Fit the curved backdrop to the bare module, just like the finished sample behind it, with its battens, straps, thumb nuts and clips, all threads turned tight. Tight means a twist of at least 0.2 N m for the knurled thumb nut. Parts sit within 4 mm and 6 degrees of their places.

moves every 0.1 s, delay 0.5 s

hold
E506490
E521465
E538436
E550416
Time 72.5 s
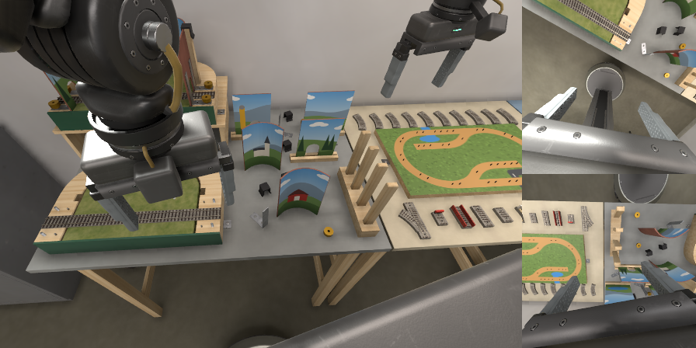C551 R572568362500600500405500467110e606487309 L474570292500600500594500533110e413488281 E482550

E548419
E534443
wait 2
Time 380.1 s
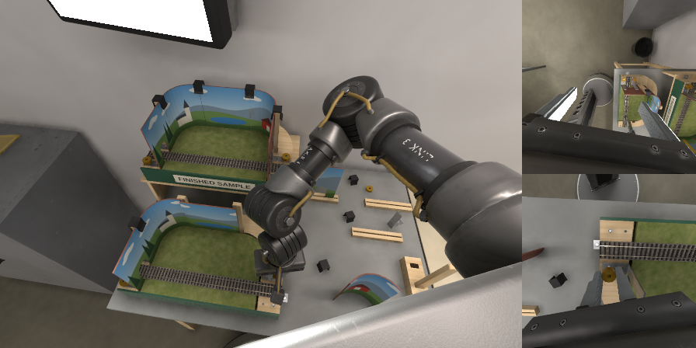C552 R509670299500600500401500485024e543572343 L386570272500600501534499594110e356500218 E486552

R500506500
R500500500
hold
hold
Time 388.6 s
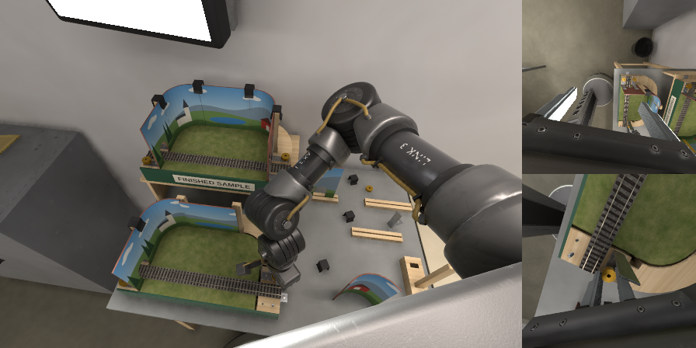C552 R509674299500600500455500589024e543576342 L386570272500600501534499594110e356500218 E486552

R499500501500562500500
R499500501500562500500
R499500502500561500500e503504499
R499500502500562500500e497495501
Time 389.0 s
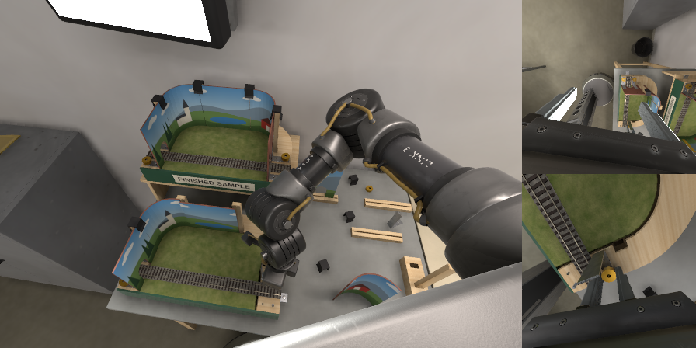C552 R509674299500600500541500591024e545578342 L386570272500600501534499594110e356500218 E486552

R500500502500562500500e495492501
R500500502500561500500
R500500502500562499500
R500500501500562499500e501504499
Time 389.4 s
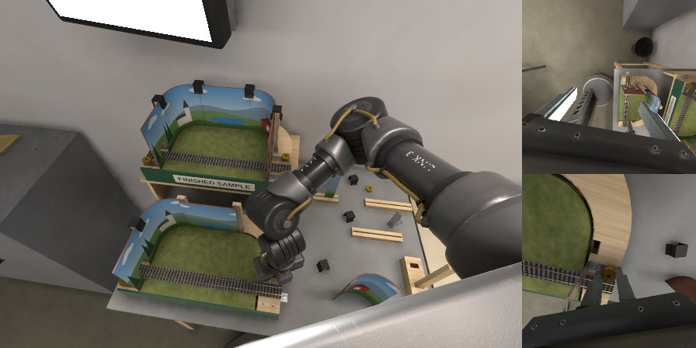C552 R509674299500600500596500527024e548582341 L386570272500600501534499594110e356500218 E486552

R500500501500561500500e496495501
R500500501500561500500
R500500501500562500500e500501499
R501500501500561500500
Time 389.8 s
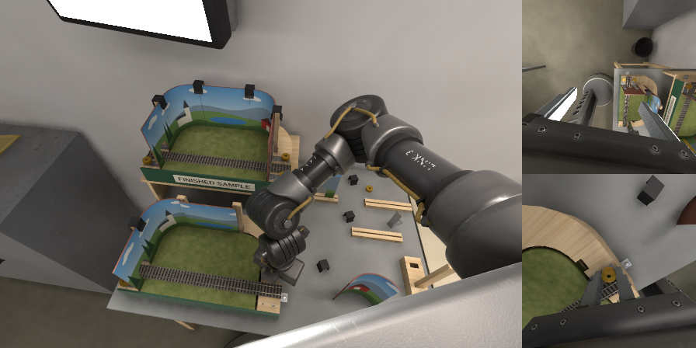C552 R509674299499600500581500442024e548581341 L386570272500600501534499594110e356500218 E486552

R501500501500557500500
R500500500500537500500
R500500500500515500500
hold
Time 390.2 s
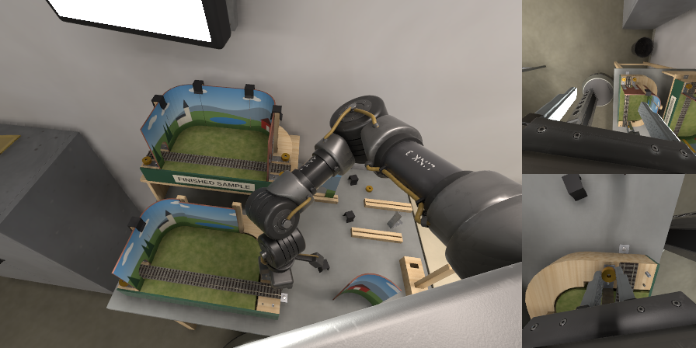C552 R509674299499600500506500400024e547581341 L386570272500600501534499594110e356500218 E486552

hold
R500500500500500500510
R500500500500500500507
hold
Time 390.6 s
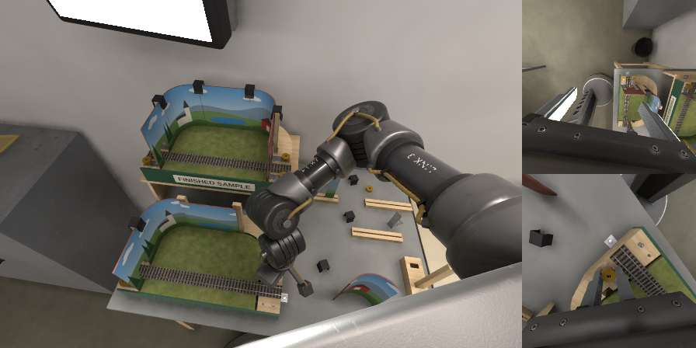C552 R509674299499600500436500423024e549584340 L386570272500600501534499594110e356500218 E486552

hold
R500500500500496500500
R500500500500476500500
R501500500500453500500e495492502
R501499500500441500500
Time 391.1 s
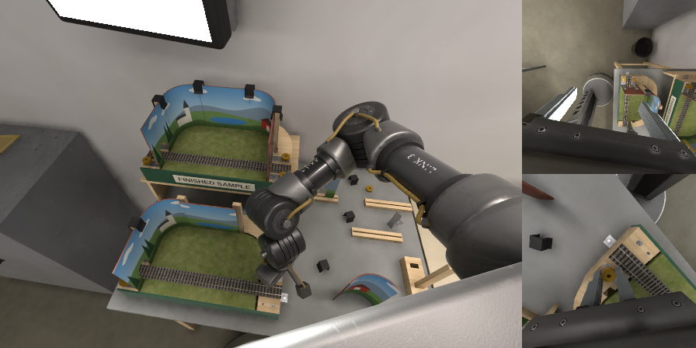C552 R509674299499600500434500425025e549584340 L386570272500600501534499594110e356500218 E486552

R500499500500439500500
R500500500500439500500
R500500500500439500500e494493501
R500500500500439500500
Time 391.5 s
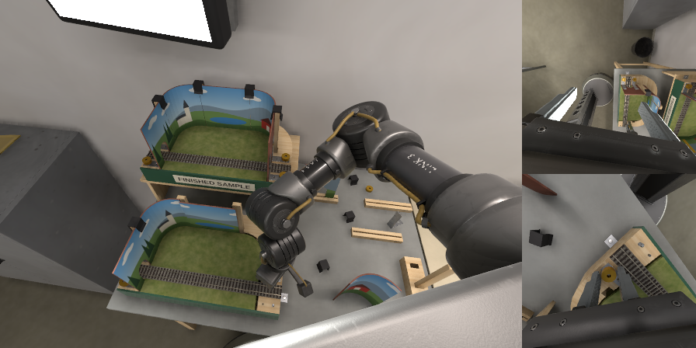C552 R509674299499600500445500416031e549583340 L386570272500600501534499594110e356500218 E486552

R500500500500439500500
R501500500500439500500e494492501
R500500500500438501500
R500500500500438501500
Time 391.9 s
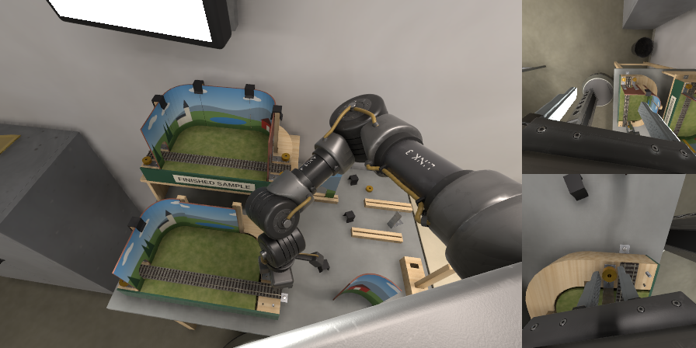C552 R509674300500600500528500404031e547580341 L386570272500600501534499594110e356500218 E486552

R500500500501439500500e492493501
R501500500501439500500
R500500500500438500500
R500500500500438500500
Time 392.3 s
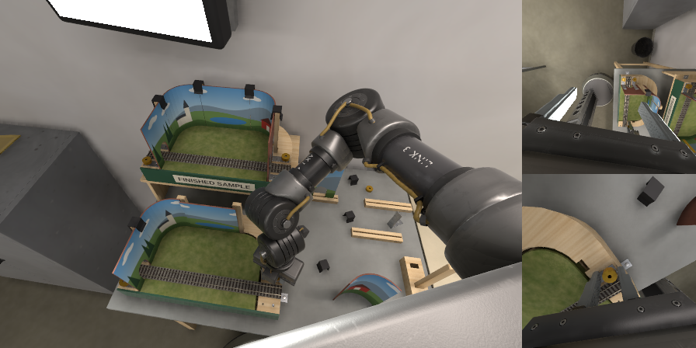C552 R509674300500600500592500461031e544577342 L386570272500600501534499594110e356500218 E486552

R500499500500439500500e502502500
R500499500500439500500
R500500500500439500500
R501500500500439500500
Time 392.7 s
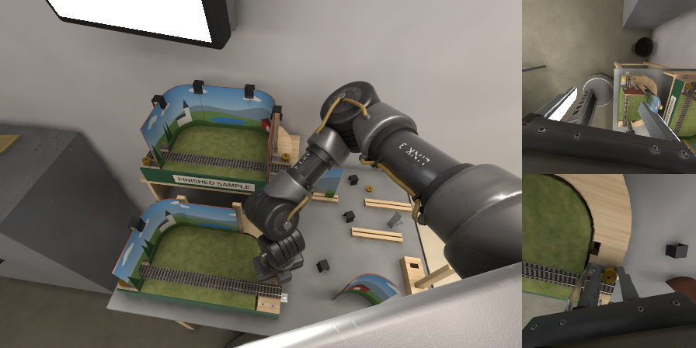C552 R509674300500600500589500546031e541574342 L386570272500600501534499594110e356500218 E486552

R500500500500440500500e504504500
R500500500500440500500
R500500500500439500500
R501500500500438500500
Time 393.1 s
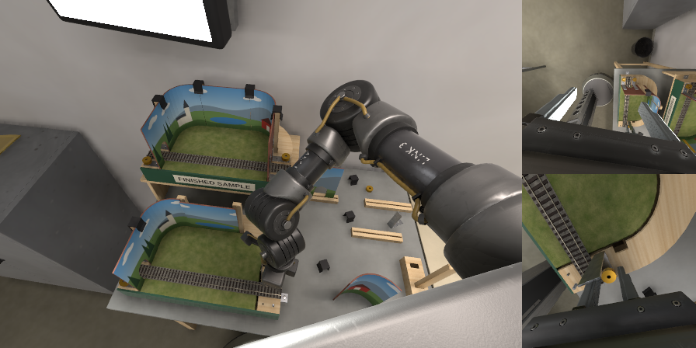C552 R509674299500600500519500598031e541574342 L386570272500600501534499594110e356500218 E486552

R500500499500438500500e503502501
R500500499500439500500
R500500500500443500469
R500500501500463500500
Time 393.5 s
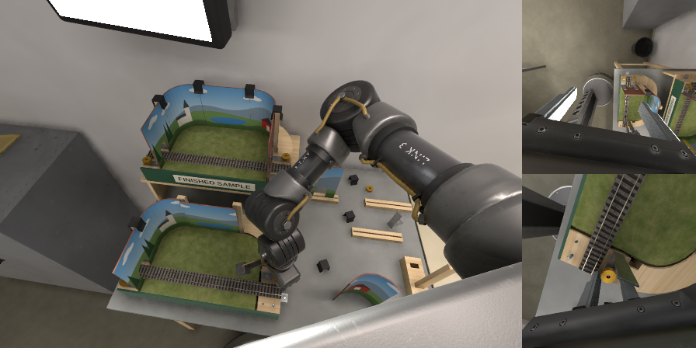C552 R509674300500600500437500578031e542574342 L386570272500600501534499594110e356500218 E486552

R500500500500486500500
hold
hold
hold
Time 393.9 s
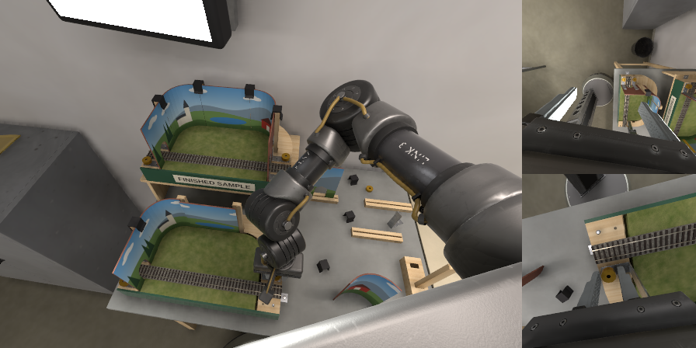C552 R509674299500600500400500500031e541574342 L386570272500600501534499594110e356500218 E486552

R500500500500504500500
R500500500500525500500
R500500500500548500500
R500500499499560500500
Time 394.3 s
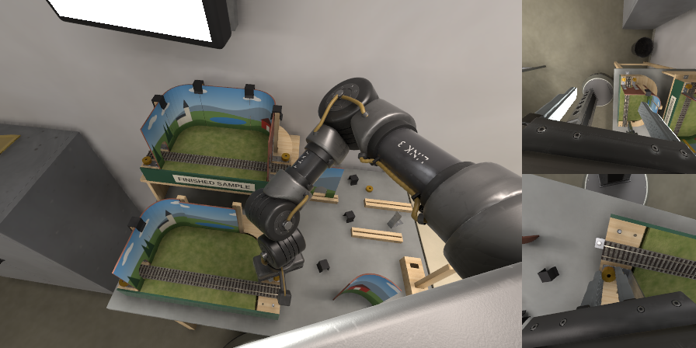C552 R509674299500600500406500467023e541573342 L386570272500600501534499594110e356500218 E486552

R500500499499561500500
R499500499500561500500e504505500
R499500500500561500500
R499500500500561500500
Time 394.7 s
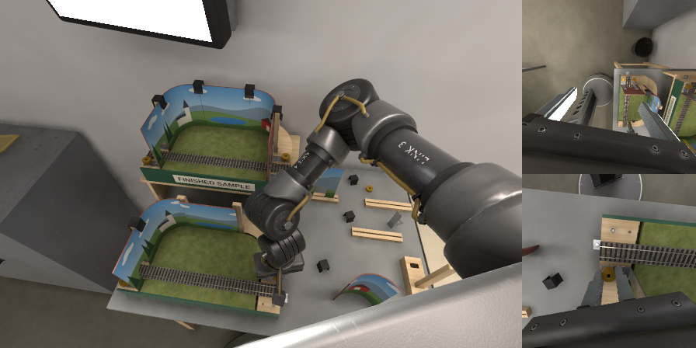C552 R509674300500600500400500491023e541574342 L386570272500600501534499594110e356500218 E486552

R499500500500562500500
R499500500500562500500
R498500500500561500500e504506499
R498500501500561500500
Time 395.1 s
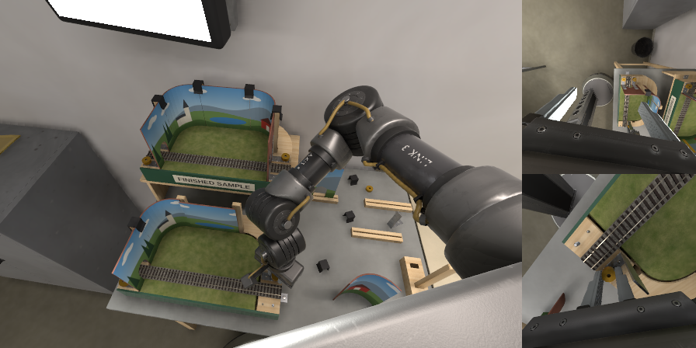C552 R509674299500600500429500570023e544577342 L386570272500600501534499594110e356500218 E486552

R498500501500562500500
R499500501500562500500e504505499
R499500501500562500500e499497501
R499500502500562500500e497493502
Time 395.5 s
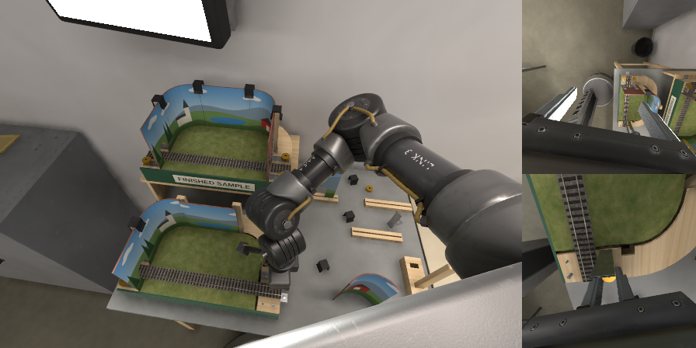C552 R509674299500600500510500599023e546580341 L386570272500600501534499594110e356500218 E486552

R499500502500561500500
R499500502500561500500
R500500502500562500500e503504499
R500500502500561500500e496494501
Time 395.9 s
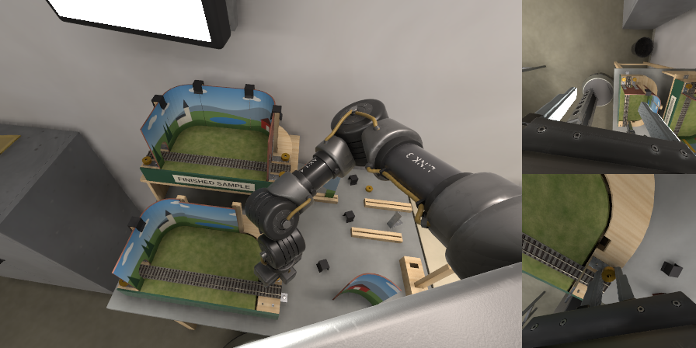C552 R509674299500600500584500555023e548583341 L386570272500600501534499594110e355500218 E486552

R500500502500562500500
R500500502500562500500e500500499
R501500502500561500500
R501500501500562499500e499499501
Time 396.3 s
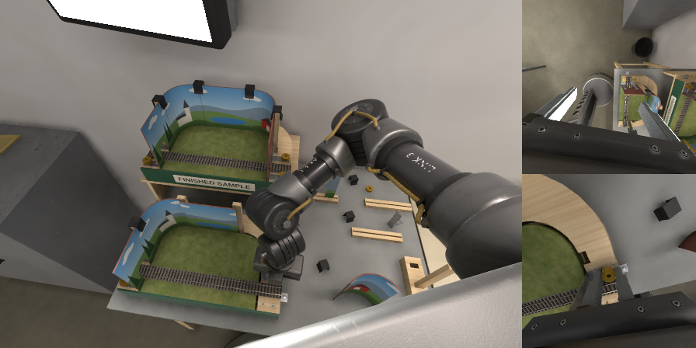C552 R509674299500600499595500470023e548583341 L386570272500600501534499594110e356500218 E486552

R501500501500562499500e495494502
R501500501500561500500
R501500501500557500500
R501500500500537500500
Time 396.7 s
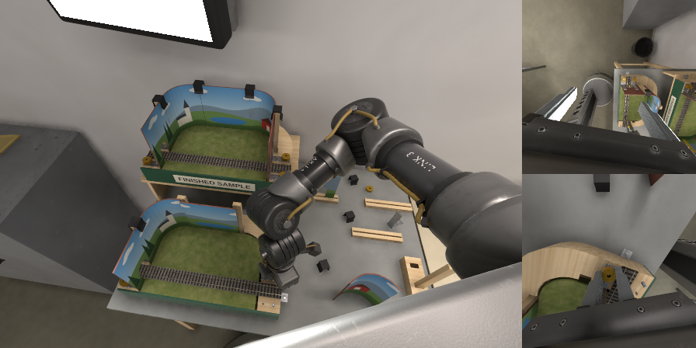C552 R509674299499600500537500407023e548582341 L386570272500600501534499594110e356500218 E486552

R501500500500514500500
hold
hold
R501500500500500500510
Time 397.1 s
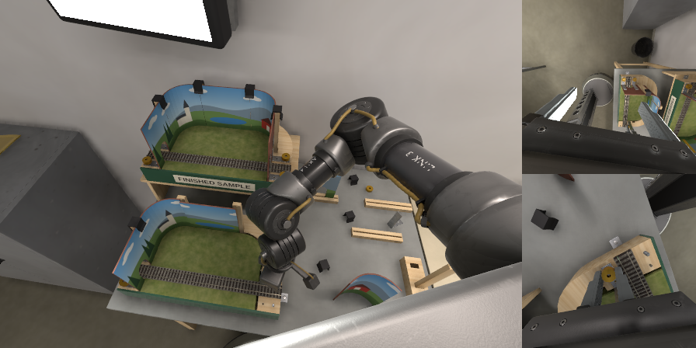C552 R509674299499600500451500413023e547582341 L386570272500600501534499594110e356500218 E486552

R501500500500500500509
hold
hold
R500500500500496500500e497496501
R499500500500475500500
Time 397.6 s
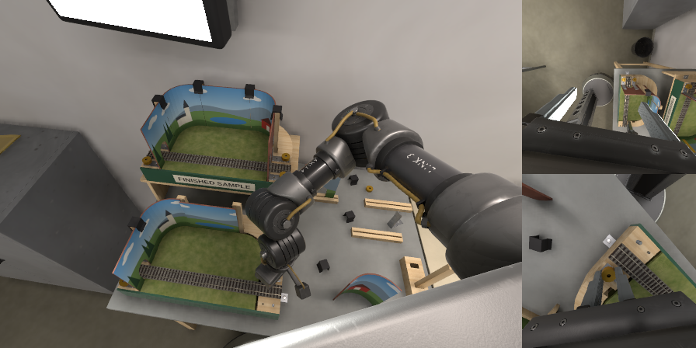C552 R509674300499600500433500426023e548583341 L386570272500600501534499594110e356500218 E486552

R499499500500453500500
R500499500500442500500
R501500500500439500500e494492501
R501500500500438500500
